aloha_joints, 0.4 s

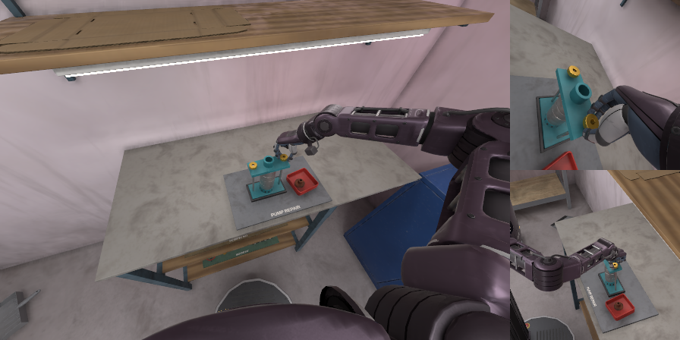R joints 102 55 -116 103 97 -36 -7, 512 -158 1092, -1 0 -100, 63 77 -1, 21, tips 12 21 104, 20 54 106, 5 55 105, -8 34 55, -18 33 49. Torso joints 810. Base. Head -7 52. Camera 126 -12 1525, 62 -7 -78, -12 -99 0
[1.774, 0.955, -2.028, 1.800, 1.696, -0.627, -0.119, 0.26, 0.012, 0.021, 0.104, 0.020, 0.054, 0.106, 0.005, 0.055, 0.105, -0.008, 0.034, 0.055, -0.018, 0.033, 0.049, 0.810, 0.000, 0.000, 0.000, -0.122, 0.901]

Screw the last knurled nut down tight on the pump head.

[1.815, 0.918, -2.070, 2.014, 0.969, -0.865, 1.136, 0.06, 0.014, 0.033, 0.102, 0.019, 0.046, 0.103, 0.005, 0.046, 0.102, -0.009, 0.034, 0.051, -0.018, 0.033, 0.046, 0.810, 0.000, 0.000, 0.000, -0.122, 0.901]
